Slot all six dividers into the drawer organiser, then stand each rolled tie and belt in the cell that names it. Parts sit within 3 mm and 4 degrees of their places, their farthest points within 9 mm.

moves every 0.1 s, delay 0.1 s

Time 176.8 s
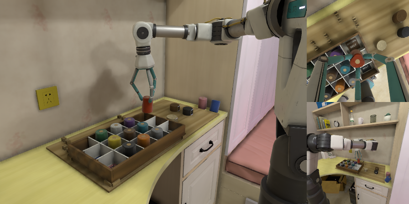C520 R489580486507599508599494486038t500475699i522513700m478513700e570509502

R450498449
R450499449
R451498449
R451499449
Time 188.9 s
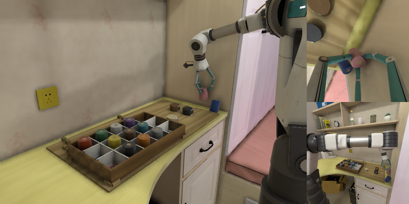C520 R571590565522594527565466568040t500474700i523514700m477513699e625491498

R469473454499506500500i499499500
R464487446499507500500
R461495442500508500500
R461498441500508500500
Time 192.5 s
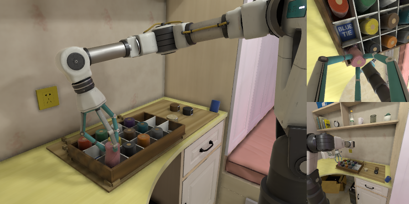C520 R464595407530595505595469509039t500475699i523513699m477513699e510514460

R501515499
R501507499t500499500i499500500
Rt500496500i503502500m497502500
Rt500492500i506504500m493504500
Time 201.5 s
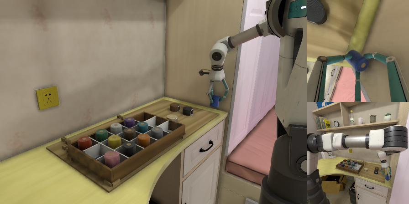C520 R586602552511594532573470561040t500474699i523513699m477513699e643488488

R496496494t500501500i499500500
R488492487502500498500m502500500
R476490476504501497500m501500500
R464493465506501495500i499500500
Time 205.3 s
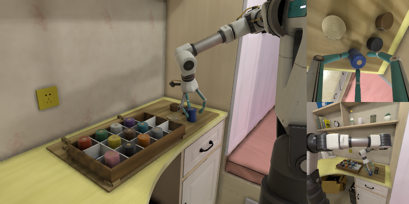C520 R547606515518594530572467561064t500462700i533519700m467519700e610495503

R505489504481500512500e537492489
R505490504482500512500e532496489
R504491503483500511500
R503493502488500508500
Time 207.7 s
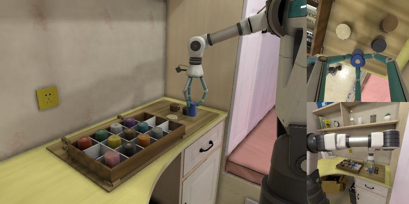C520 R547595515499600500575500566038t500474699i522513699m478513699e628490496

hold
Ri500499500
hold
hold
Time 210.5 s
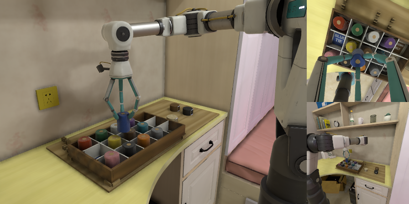C520 R467580437501600500575499566039t500474699i522512699m477513699e540499492

R453504451
R461517459
R472530470
R485542483
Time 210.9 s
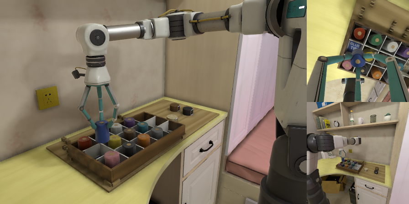C520 R452583422501600500575499566039t500474699i522512699m477513699e522501478

R494545493
R499541498
R501531499
R501520499
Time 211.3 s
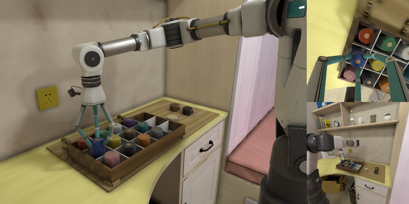C520 R449598419501600500575499566039t500474699i522512699m477513699e518509472

R501511499t500500501i500501500
Rt500498500i501501500m499500500
Rt500494500i505503500m495502500
Rt500493500i507504500m493503500
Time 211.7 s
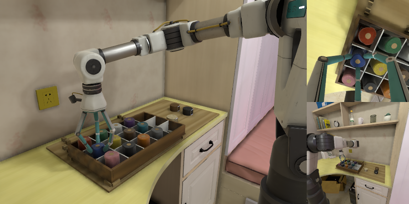C520 R449602419500600500575500566041t500473700i523513699m477514699e518511472

Rt500494500
Rm497502500
hold
hold
R502486500
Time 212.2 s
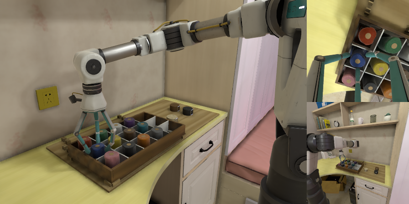C520 R449602419500600500575500566056t500466699i530517699m470517699e518511472

R505475503t500497500i503502500m497502500
R515471517t500491500i508504500m493504500
R528478532t500487500i512507500m488507500e530486532
R538488545t500484500i514508500m486508500e542488540
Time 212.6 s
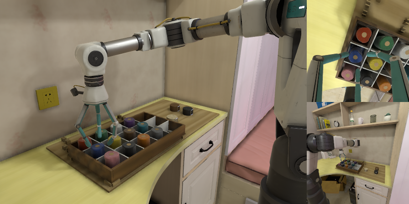C520 R452595422500600500575500566068t500459699i535520699m466520699e520508474

R543494551t500484500i515509500m485509500
R545498553t500487500i511507500m488507500
R545499553m493504500
R545499553
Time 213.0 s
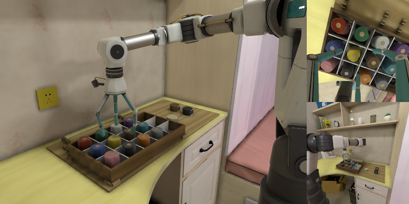C520 R466593440499600500575500566107t500440700i551530699m448530700e536505488

R545499552
R545499552i501500500
R545499552
R545498553
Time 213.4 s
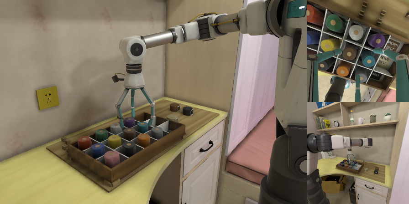C520 R481594458499600500575500566109t500439699i553530699m447530700e555503498

R545498553
R545498553
R545499553
R544499553
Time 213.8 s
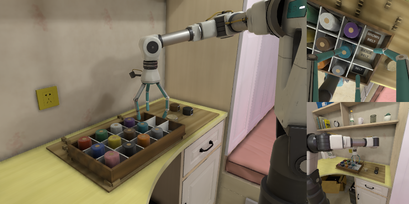C520 R496594477500600500575500566110t500439699i553530699m447530700e576501504

R545499553
R545498553
R545499552
R544503551
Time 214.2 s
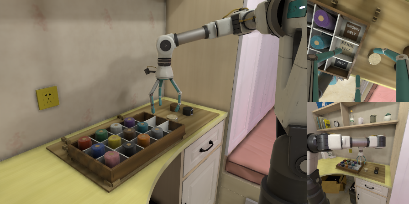C520 R511594495500600500575500566110t500439699i553530699m447530700e595497505

R541511548
R531521536
R520528523
R509523510
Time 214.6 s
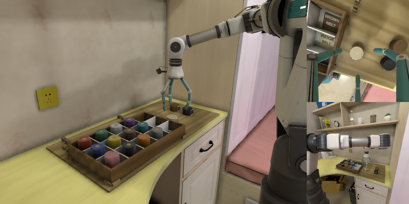C520 R524598511500600500575500566110t500439699i553530699m447530700e607495503

hold
hold
hold
hold
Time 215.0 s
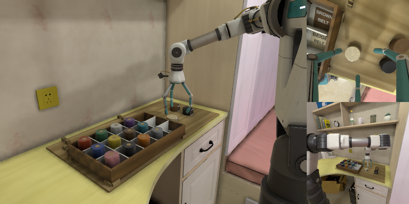C520 R525603512500600500575500566110t500439699i553530699m447530700e607495503

hold
R501507498
R501515498
R501522498
R501522499
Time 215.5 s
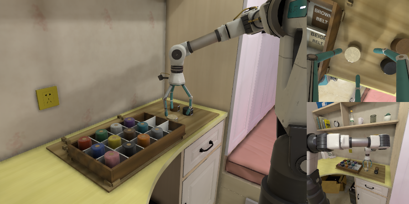C520 R525606512500600500575500566110t500439699i553530699m447530700e606496503

R500515499
hold
hold
Rt500503500i497499500m502499500
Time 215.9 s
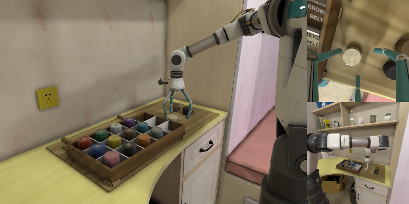C520 R525612512500600500575500566110t500439699i553530699m447530700e604497504

Rt500505500i495498500m504498500
Rt500505500
R501498499t500505500i496497500m504498500
Rt500505500i496497500m504497500
Rt500505500i496497500m504497500
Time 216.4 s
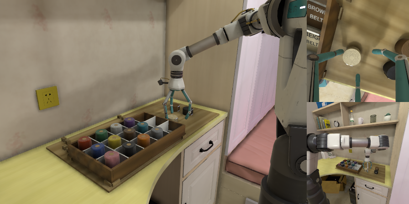C520 R525612512500600500575500566099t500445699i548528699m451528700e604497504

Rt500499500i496497500m504498500
Rt500498500i496498500m505498500
Ri495498500m504498500
Ri495498500m504497500
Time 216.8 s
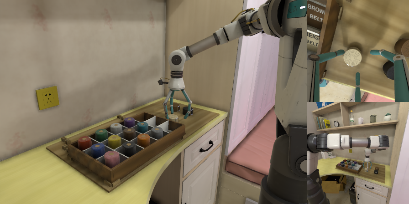C520 R525612512500600500575500566090t500446700i543524699m456525699e604497504

Ri496497500m504497500
Ri496497500m504498500
Ri496497500m504498500
Ri496498500m504498500
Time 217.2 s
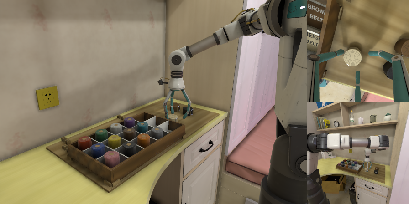C520 R525612512500600500575500566082t500446700i538521699m461522700e604497504

Ri496498500m504498500
Ri496498500m504498500
Ri496498500m504497500
Ri496498500m504497500
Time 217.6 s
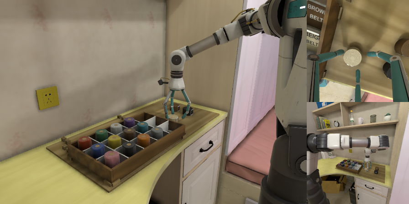C520 R525612512500600500575500566075t500446700i533519699m466520700e604497504

Ri496498500m504497500
Ri496497500m505498500
Ri496497500m505498500
Ri496497500m505498500
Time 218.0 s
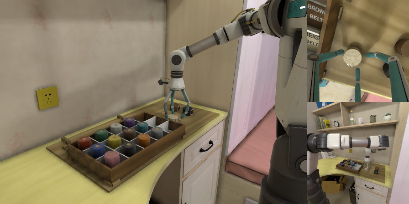C520 R525612512500600500575500566068t500446700i528516700m471516700e604497504

Ri495498500m505497500
Ri495498500m504497500
Ri496498500m504497500
Ri496497500m505497500
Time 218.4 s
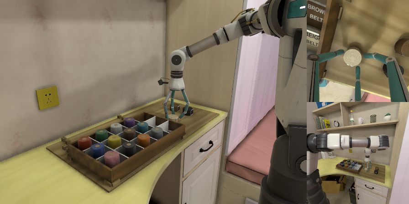C520 R525612512500600500575500566059t500446700i522513699m477513700e604497504

Ri496497500m505498500
Ri496498500m505498500
Ri496498500m505497500
Ri499500500m504497500
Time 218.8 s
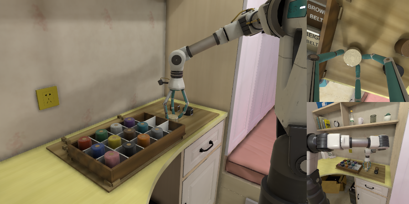C520 R525612512500600500575500566051t500446700i518510700m483510700e604497504

Rt500502500i497498499m503498499
Rt500507500i492496497m507496497
Rt500511499i488493495m511494495
Ri489493496m510494496
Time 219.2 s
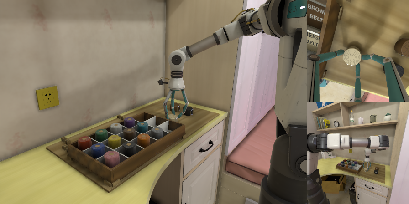C520 R525612512500600500575500566046t500447700i515509699m486508699e604497504

Rt500511499m510493496
hold
Ri490492497
hold
hold
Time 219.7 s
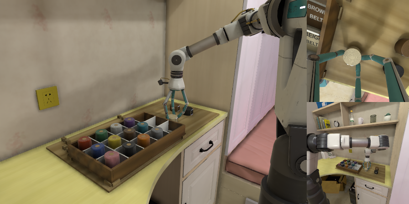C520 R525612512500600500575500566043t500448699i514509699m487508698e604497504

R501487499
R501476499
R500467498
R500466498
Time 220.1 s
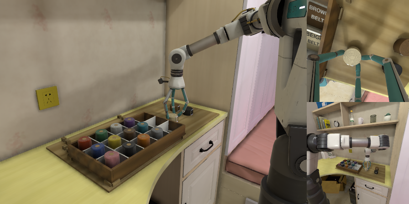C520 R525609513500600500575500566043t500448699i514509699m487508698e606496503

R501476498
Rm509492497
R501495499
hold
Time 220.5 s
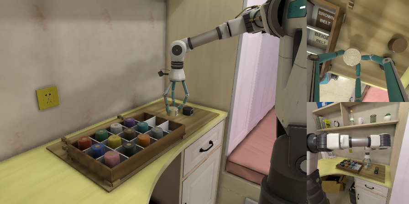C520 R525600512500600500575500566043t500448699i514509699m487508699e608495503

hold
hold
R497486493500499500500
R491475486500498500500
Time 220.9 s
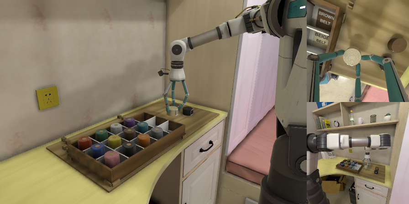C520 R525600512500600500575500566043t500448699i514509699m487508699e608495503

R479472472500495500500
R468480458500493500500
R460489448500492500500e463507506
R458496445500491500500e456507505
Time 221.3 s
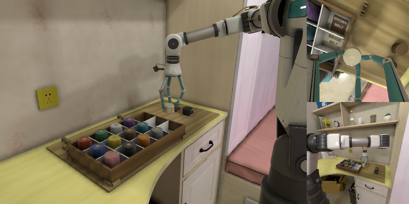C520 R518593503500600500571500571043t500448699i514509699m487508699e605495504

R463507451500492500500
R471520461500493500500
R482531475
R492535488
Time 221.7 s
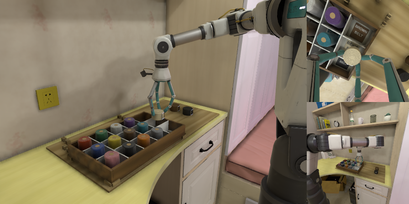C520 R505596487500600500564500577043t500448699i514509699m487508699e590498505

R498532496
R501527499
R502518499
R501511499t500508499i493493497m506494497
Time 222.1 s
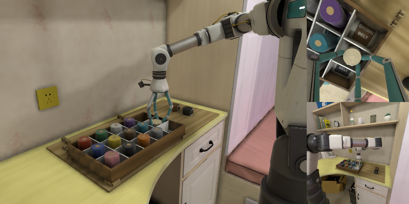C520 R504607486500600500564500577043t500448699i514509699m487508699e585501505

Rt500503500i498498499m502498499
Rt500499500i500501500m500501500
Ri501501500m499501500
Rt500499500i502501500m498501500
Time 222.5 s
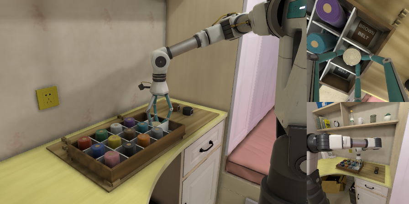C520 R504609486500600500564500577045t500446699i514509699m487508699e584502504

Rt500499500i503501500m497502500
R501498499t500498500i504502500m496502500
R502488499t500498500i505503501m495503501
R502476499i506504501m494504501
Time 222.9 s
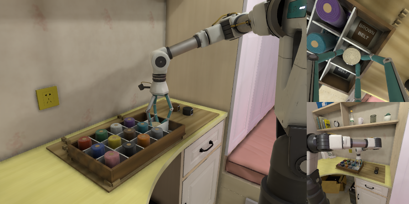C520 R504609486500600500564500577048t500444699i515509698m486508698e584502504

R501465499
R500462498t500502500i505502500m495503500
R500471498t500503500i508504500m492504500
Rt500504500i512506500m488507500
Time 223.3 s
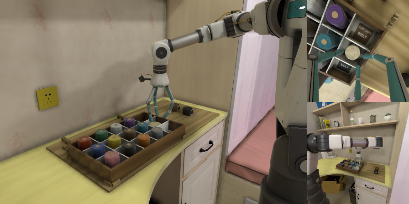C520 R504599486500600500564500577058t500444699i522513699m479513699e587500505

Rt500504500i511506500m489506500
Rt500505500
Rt500505500
Rt500504500m498501500
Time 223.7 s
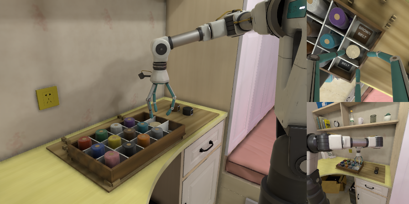C520 R504597486500600500564500577073t500450699i534520699m467519699e588499505

Rt500504500
Rt500504500
Rt500500501i504502500m496502500
R506499506t500493500i509505500m491505500
